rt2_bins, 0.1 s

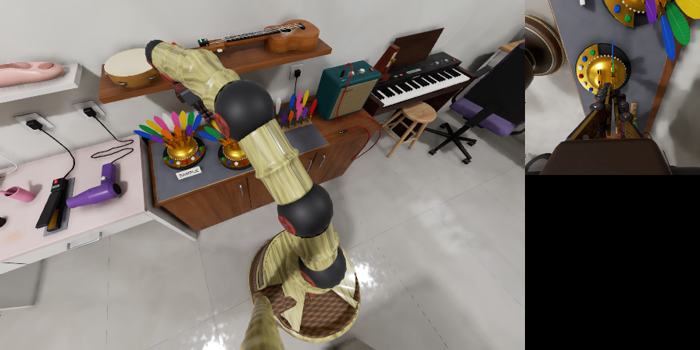R 700 215 272, 6 -30 -95, 99 11 2, 2. Base. Camera 43 175 808, 49 -15 -86, -29 -96 0

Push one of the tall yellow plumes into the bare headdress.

0 129 127 127 128 128 128 255 128 128 128
